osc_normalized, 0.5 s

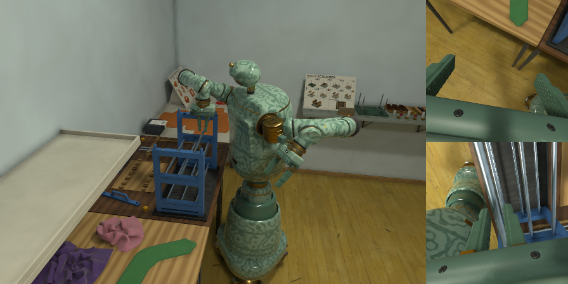R 364 69 359, 0 0 -100, 87 -49 0, 19. L 243 526 342, 63 0 -78, -18 -97 -15, 110. Base. Camera 819 1394 1004, -32 -83 -46, -94 35 2

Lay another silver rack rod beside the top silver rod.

[0.213, -0.418, 0.208, -0.006, 0.007, -0.386, 0.66, 0.000, 0.000, 0.000, 0.000, 0.000, 0.000, -1.00, 0.000, 0.000, 0.000]
